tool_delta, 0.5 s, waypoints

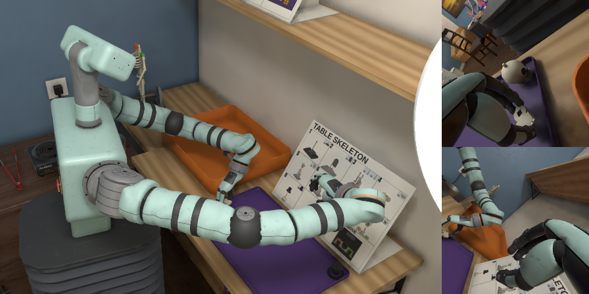R 270 797 926, -18 87 47, -31 -50 81, 25, tips 13 21 105, 17 58 105, 4 58 105. L 32 1026 1151, 0 100 0, 57 0 82, 28, tips 13 -16 104, 18 -57 105, 3 -57 105. Base. Camera 1059, 1 57 82, 100 -2 0

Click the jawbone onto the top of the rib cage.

R500501500500500500499t500500500i501500501 L560500418500500461485t501486497i499509498m500504498 B500500500
